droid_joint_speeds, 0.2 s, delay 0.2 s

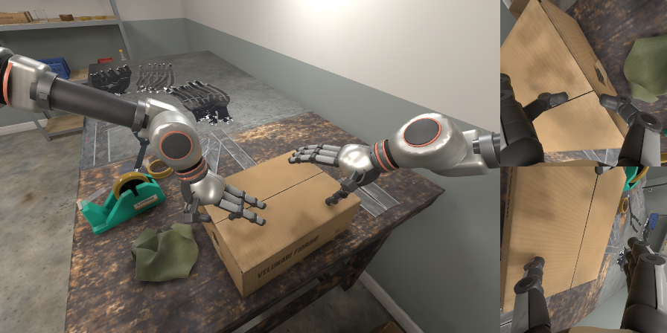R joints -46 140 27 118 -21 10 123, 541 -103 197, 31 63 -71, 31 64 70, 126, tips 0 -73 146, 23 74 147, 0 74 147, -23 74 147. L joints 125 36 -133 116 -63 47 150, 437 116 134, 0 -27 -96, -1 96 -27, 44, tips 0 32 129, 23 -103 129, 0 -29 130, -23 -101 131. Torso joints 702. Head 7 40. Camera 133 10 562, 76 9 -64, 12 -99 0

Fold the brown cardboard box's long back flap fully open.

[0.00, -0.01, 0.00, 0.00, 0.00, 0.00, 0.00, 0.00, 0.000, -0.004, -0.005, 0.000, 0.000, 0.000, 0.000, 0.000, 0.000, 0.000, 0.000, 0.000, -0.01, -0.03, 0.02, -0.04, 0.02, 0.00, 0.00, 0.65, 0.000, 0.000, 0.000, 0.000, 0.000, 0.000, 0.000, 0.000, 0.000, 0.000, 0.000, 0.000, -0.001, 0.00, 0.00]
